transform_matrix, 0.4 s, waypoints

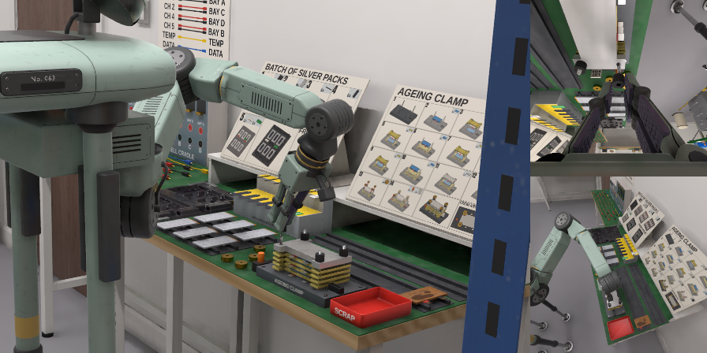R 573 -30 934, 1 48 -88, -100 3 0, 16. Base. Camera -547 -1298 1424, 63 74 -23, 77 -64 4
matrix: -0.032 -0.999 0.013 0.573 -0.875 0.034 0.484 -0.030 -0.484 0.004 -0.875 0.934; gripper: 0.016
base: 0.000 0.000 0.000

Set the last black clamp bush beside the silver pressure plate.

matrix: -0.032 -0.999 0.014 0.573 -0.875 0.035 0.484 -0.030 -0.484 0.004 -0.875 0.916; gripper: 0.013
